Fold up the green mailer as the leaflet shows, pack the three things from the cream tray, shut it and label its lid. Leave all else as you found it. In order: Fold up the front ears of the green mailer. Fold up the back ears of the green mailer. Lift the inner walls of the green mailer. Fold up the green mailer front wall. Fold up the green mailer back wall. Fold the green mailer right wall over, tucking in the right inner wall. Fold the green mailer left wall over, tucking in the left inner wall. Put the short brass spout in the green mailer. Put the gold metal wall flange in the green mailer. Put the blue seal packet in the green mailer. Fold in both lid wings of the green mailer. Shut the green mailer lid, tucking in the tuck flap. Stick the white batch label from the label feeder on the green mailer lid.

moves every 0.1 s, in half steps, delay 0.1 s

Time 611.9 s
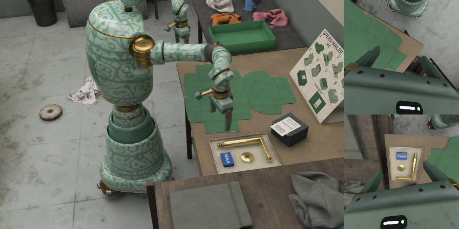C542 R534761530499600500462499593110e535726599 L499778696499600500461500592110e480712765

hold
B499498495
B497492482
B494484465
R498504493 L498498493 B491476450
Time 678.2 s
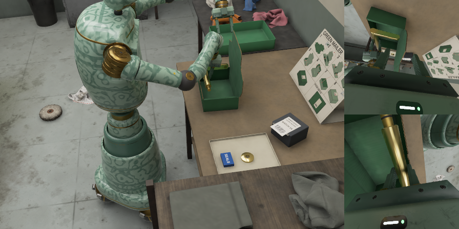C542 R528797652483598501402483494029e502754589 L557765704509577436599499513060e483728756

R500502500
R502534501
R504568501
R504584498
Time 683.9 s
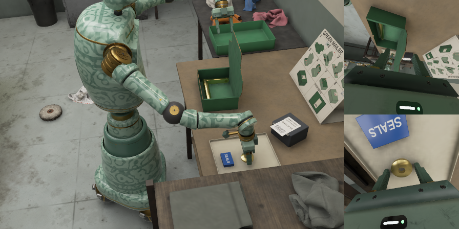C542 R566822534510599500494500600055e489755539 L557765703509577436599499513060e483728756

R500498500500500500490
R500498500500500500490
R500498500500500500490
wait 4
R499460502
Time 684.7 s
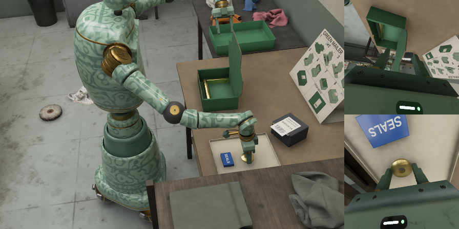C542 R566822534510599500494500600055e489755539 L557765703509577436599499513060e483728756

R496426507
R488416527
R480430556
R470448589
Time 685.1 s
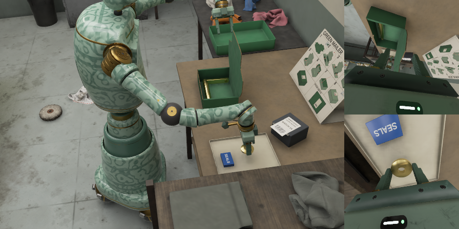C542 R565809538511599500494501600055e487753534 L557765703509577436599499513060e483728756

R462464614
R458470629
R457472633
R457472633
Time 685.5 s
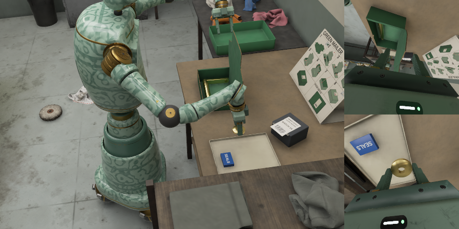C542 R557801561511599500494501600055e485754533 L557765703509577436599499513060e483728756

R457472633
R460474633
R464480634
R473486636e541502573
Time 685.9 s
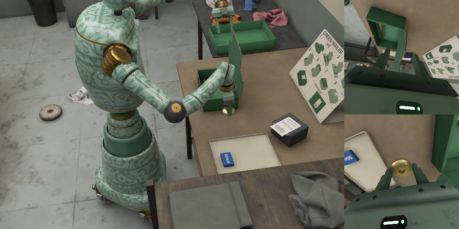C542 R549796589511599500494501600055e490754539 L557765703509577436599499513060e483728756

R481492638500500500500e542504587
R488498636e539504597
R493502637
R497506638
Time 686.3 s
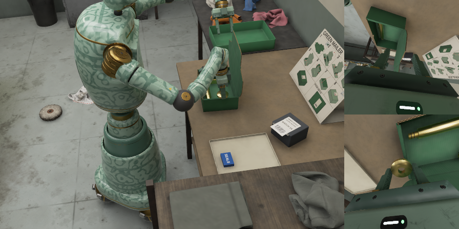C542 R546795621510599500495501600055e500755562 L557765703509577436599499513060e483728756

R500510641
R503510638
R501514631
R501530602
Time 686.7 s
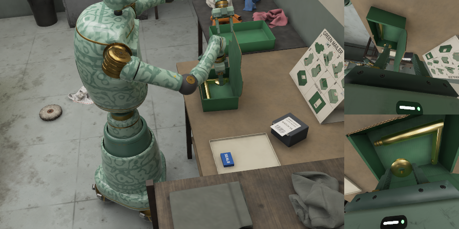C542 R546797646510600500494501600055e503753582 L557765704509577436599499513060e483728756

R501550568
R502572533
R502584510
R501576498
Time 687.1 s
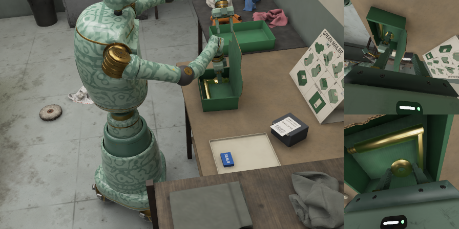C542 R546812659510600500495501600055e499755600 L557765703509577436599499513060e483728756

R500558497
R500540497
R500530497
R500516497
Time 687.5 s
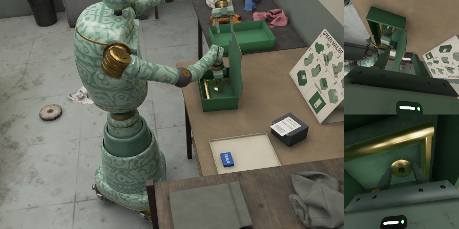C542 R546821659510599500494500600055e497758602 L557765704509577436599499513060e483728756

R500506497498500499510
hold
hold
hold
